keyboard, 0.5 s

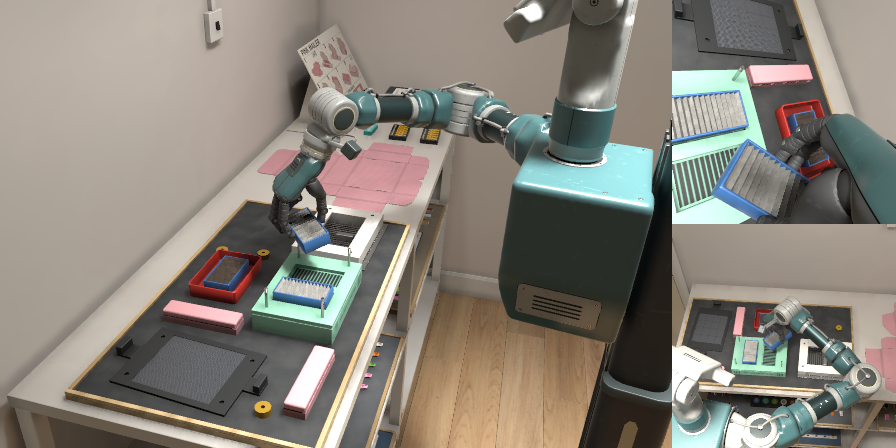R -50 589 1085, 18 97 14, -88 22 -41, 49, tips 15 14 124, 24 79 126, 6 78 125, -10 42 56, -22 42 51. Base. Camera 743, 1 48 88, 100 -2 0

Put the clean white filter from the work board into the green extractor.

> d15 f14 s24 k5 q34 j5 x14
